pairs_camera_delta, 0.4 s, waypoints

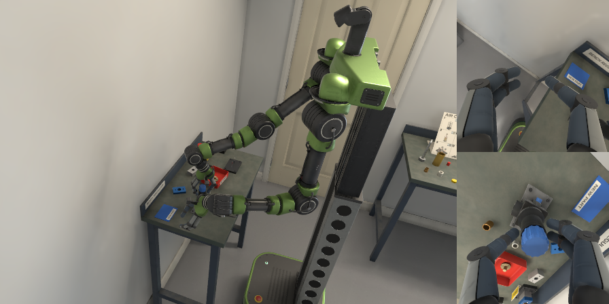R -130 196 1660, -17 82 55, -95 1 -31, 44, tips 0 -31 145, 12 30 147, -12 30 146. L -189 290 1404, -70 61 38, -19 -66 72, 40, tips 0 29 145, 12 -28 146, -12 -28 146. Base. Camera 2094, 9 -81 -57

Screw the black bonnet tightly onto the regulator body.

R: position x=-1 y=+0 z=-1 rotation rx=+5.5 ry=-47.2 rz=-33.6 grip=+1 thumb thumb_x=+0 thumb_y=+0 thumb_z=+0 middle middle_x=+0 middle_y=-1 middle_z=+0 | L: position x=+0 y=+0 z=+0 thumb thumb_x=+0 thumb_y=-1 thumb_z=+0 index index_x=+0 index_y=+0 index_z=+0 middle middle_x=+0 middle_y=+0 middle_z=+0 | base forward=+0 left=+0 turn_left=+0.0
